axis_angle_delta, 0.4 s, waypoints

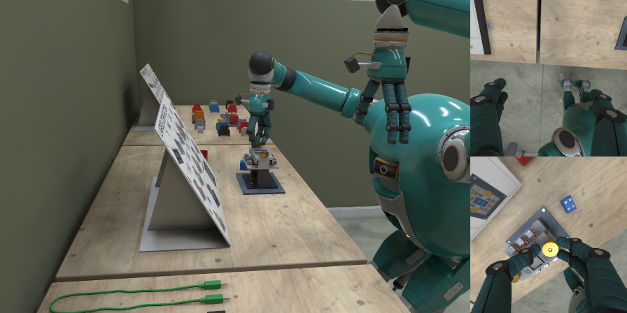R 521 -101 125, 0 -1 -100, -62 -78 0, 25, tips 0 -21 146, 12 20 146, -12 21 147. L 374 315 274, 0 0 -100, 0 -100 0, 126, tips 0 75 145, 12 -74 147, -12 -74 147. Base. Camera 761 980 443, -15 -94 -32, -99 15 3

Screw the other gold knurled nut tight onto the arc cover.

right rotation: -0.01 0.03 -1.00 1.1; gripper: 0.4; thumb: 0.0 0.5 0.0; index: 0.0 -0.4 0.0; middle: 0.0 -0.5 0.0
left position: 0.0 0.0 0.0
base: 0.0 0.0 0.0
